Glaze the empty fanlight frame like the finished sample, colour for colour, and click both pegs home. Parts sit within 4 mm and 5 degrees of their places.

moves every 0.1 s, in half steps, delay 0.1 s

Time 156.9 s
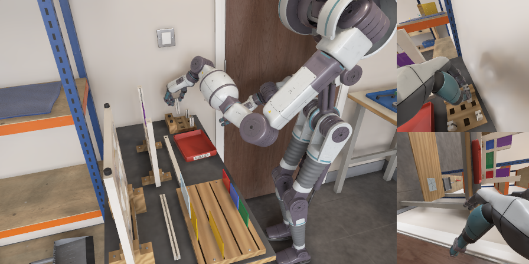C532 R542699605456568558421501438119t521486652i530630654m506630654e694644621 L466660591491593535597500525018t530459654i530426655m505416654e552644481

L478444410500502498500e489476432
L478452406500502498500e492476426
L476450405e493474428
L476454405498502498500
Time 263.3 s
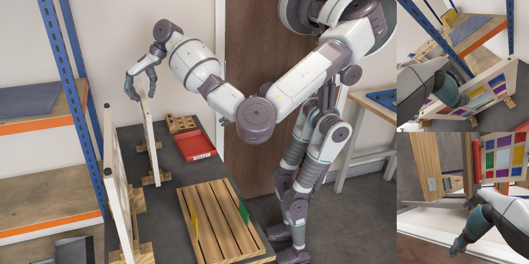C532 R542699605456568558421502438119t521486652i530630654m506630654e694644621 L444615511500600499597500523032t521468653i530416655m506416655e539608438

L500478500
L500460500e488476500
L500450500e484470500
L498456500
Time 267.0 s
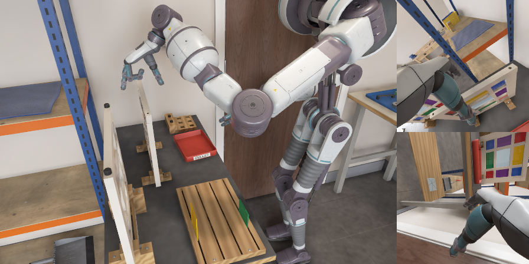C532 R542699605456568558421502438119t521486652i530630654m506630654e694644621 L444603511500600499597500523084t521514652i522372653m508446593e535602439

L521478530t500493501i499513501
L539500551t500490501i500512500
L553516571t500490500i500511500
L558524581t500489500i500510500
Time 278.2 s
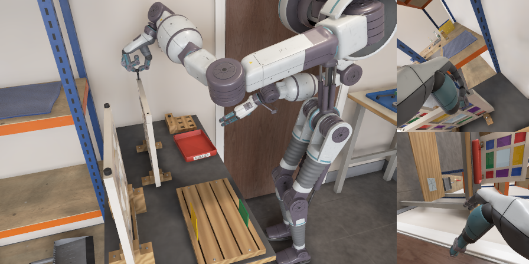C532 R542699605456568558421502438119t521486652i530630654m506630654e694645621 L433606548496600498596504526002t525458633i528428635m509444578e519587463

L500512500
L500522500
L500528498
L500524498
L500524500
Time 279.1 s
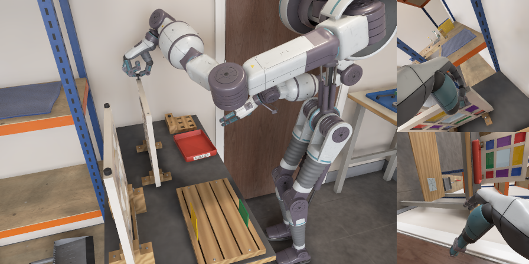C532 R542699605456568558421502438119t521486652i530630654m506630654e694644621 L433612548495600498596505526001t525458631i528429633m509444578e521590462

Lt501489496
hold
hold
L500508498t500492498i500508498
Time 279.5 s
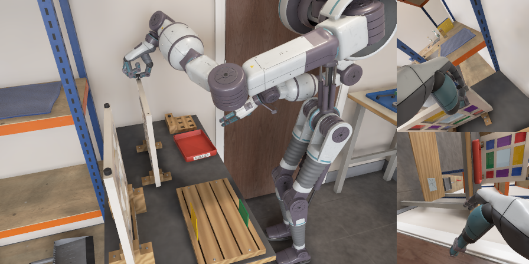C532 R542699605456568558421502438119t521486652i530630654m506630654e694644621 L433614548496600498596505526000t525457630i528429633m509444578e521591462

L500502498t500497499i500503499
L500502496t500501500i501500500
L500502496i501500499
L500494496t500500499i500499500
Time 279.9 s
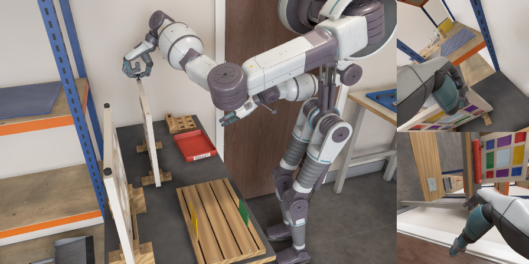C532 R542699605456568558421502438119t521486652i530630654m506630654e694644621 L433614548496600498596504526003t525459631i528429633m509444578e521591462

L500484498t500501500
L500478498
L502478500t500500499i500500499
L502488500
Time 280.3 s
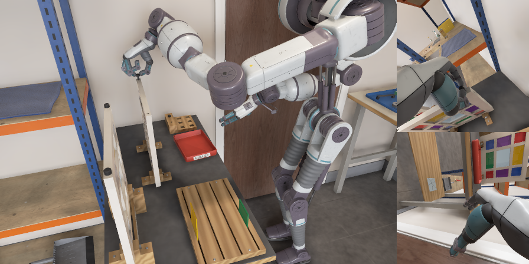C532 R542698605456568558421501438119t521486652i530630654m506630654e694645621 L433610548496600498596504526004t525460631i528427633m509444578e520589462

Lt500500501i500497501m500501505
Lt499500502i499496502m500501507
Lt499501502m500500507
Lt499499502i499500502m500501511
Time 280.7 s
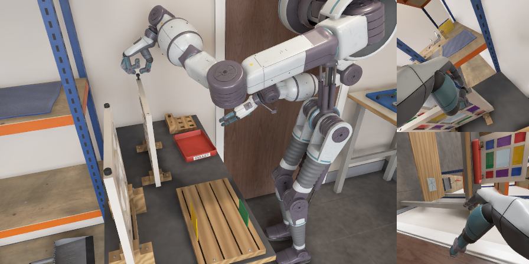C532 R542699605456568558421502438119t521486652i530630654m506630654e694645621 L433609548496600498596504526005t525460632i527424634m509445584e520589462

L500504500t500495501i500504501
L500506500
L498510498502500502500t500495500i500505500
L498512498t500501500i500501500
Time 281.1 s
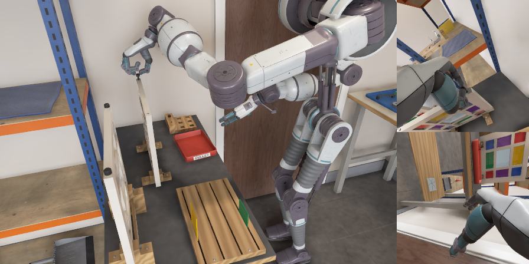C532 R542699605456568558421502438119t521486652i530630654m506630654e694645621 L433610548496600498596504526000t524457633i527427636m509446593e520589462

L500516496t501494497i501507496m500500498
L500518498500502500500t501497498i501504498m500500497
L500524498t500497499i500503499m500500497
L498530498m500500498
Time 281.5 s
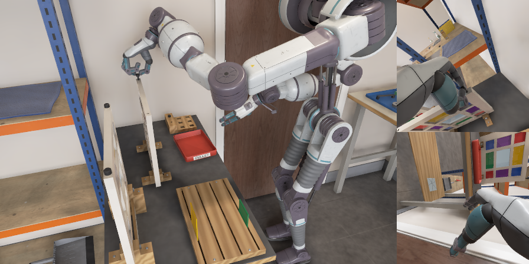C532 R542699605456568558421502438119t521486652i530630654m506630654e694644621 L433610548494600499596506526001t524458632i527427635m509446591e521590461

L498536500
L498538500
L500530498e504508494
L500526498e504504494
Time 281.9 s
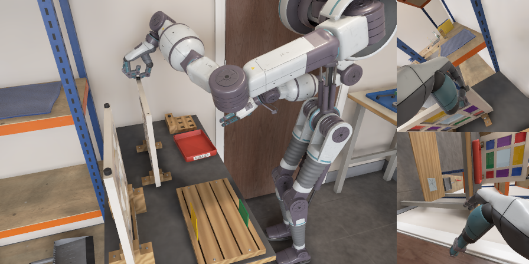C532 R542699605456568558421502438119t521486652i530630654m506630654e694644621 L432615548495600499597505526001t524458632i527428634m509446590e522592461

L500524498
hold
hold
hold
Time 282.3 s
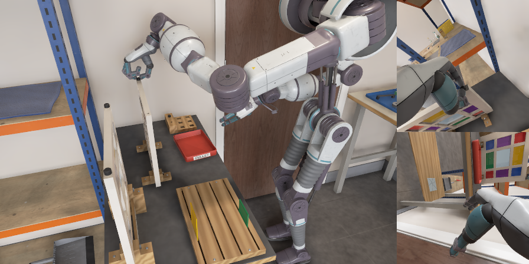C532 R542699605456568558421502438119t521486652i530630654m506630654e694644621 L433615548494600500597506526001t524458632i527427634m509446590e522592461

L500512496t500499500i500502500
L500502496t500499500i500501500
L498500498t500501500i500499500
Lt500501500
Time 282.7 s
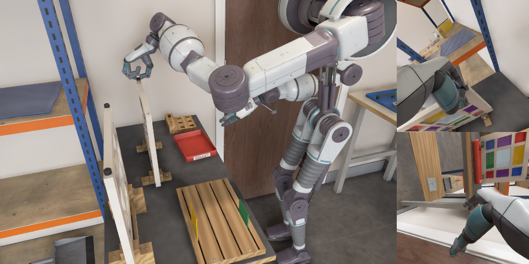C532 R542699605456568558421502438119t521486652i530630654m506630654e694644621 L432615548495600499597505526002t524458632i527427634m509446590e521592461

Lt500501500i500498500
L500500498t500502500i500498500
L500488500t500505500i499494500
L502476504t500505501i499494501m500500502
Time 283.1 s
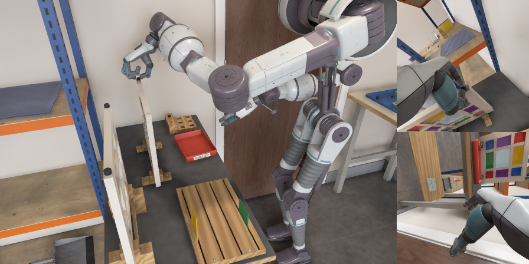C532 R542698605456568558421502438119t521486652i530630654m506630654e694645621 L432614547495600499597505526005t524461632i527424634m509446590e521591461

L510472518500506500500t500504501i499495501
L519482534500512500500i499497501m500500503
L531506553500520500500
L539534565500524500500t500501500e502518512
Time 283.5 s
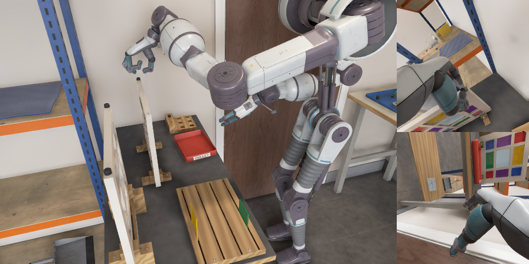C532 R542698605456568558421501438119t521486652i530630654m506630654e694645621 L436610554494600499598506517012t524464633i526419635m509446592e520590463

L541562565500526500500
L539574559500526500500
L535582553500522498500
L531584551500518498500
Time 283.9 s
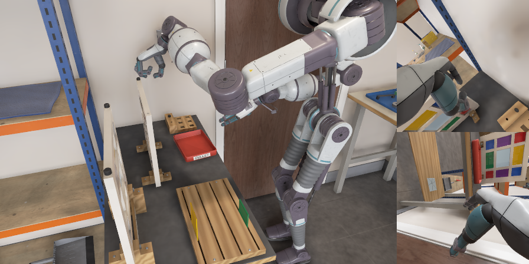C532 R542699605456568558421502438119t521486652i530630654m506630654e694645621 L444625567494600500600506499012t524465633i526419635m509446593e522598465

L527588551502514500500e514540518
L525592551502510500500e514540520
L521592546500508500500e515542526
L519592546500506500500e515544530
